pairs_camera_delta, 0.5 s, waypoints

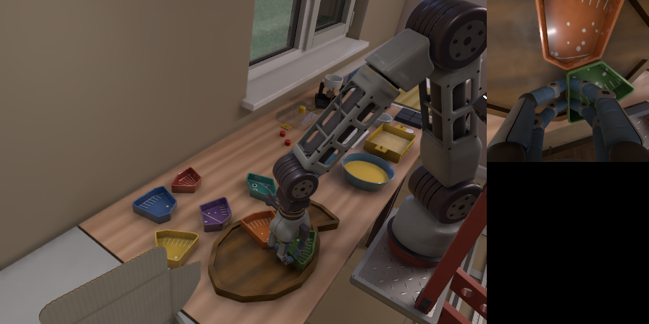R 110 225 920, 1 77 63, 79 -40 47, 0, tips 18 -7 145, 18 7 146, -18 7 146, -18 -7 146. Base. Camera 752, 8 -81 -58

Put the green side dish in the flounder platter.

position x=+0 y=+5 z=+4 rotation rx=-0.6 ry=-0.4 rz=+0.5 thumb thumb_x=+0 thumb_y=+0 thumb_z=+0 index index_x=+0 index_y=+0 index_z=+0 middle middle_x=+0 middle_y=+0 middle_z=+0 ring ring_x=+0 ring_y=+0 ring_z=+0 | base forward=+0 left=-1 turn_left=+0.0
